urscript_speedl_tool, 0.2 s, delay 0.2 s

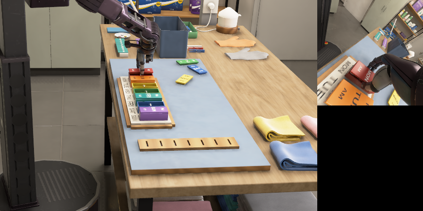R -29 696 1881, 0 100 0, -14 0 99, 35, tips 13 16 104, 20 64 105, 6 64 105, -9 36 47, -19 35 43. Base. Camera 773, 2 41 91, 100 -5 0

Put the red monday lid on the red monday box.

speedl(in_tool([0.001, 0.000, 0.016, 0.00, 0.00, 0.00]), a=5)
rq_move(191)
set_thumb([0.000, 0.000, 0.000])
set_index([0.000, 0.000, 0.000])
set_middle([0.000, 0.000, 0.000])
set_ring([0.000, 0.000, 0.000])
set_little([0.000, 0.000, 0.000])
set_base([0.000, 0.000, 0.00])
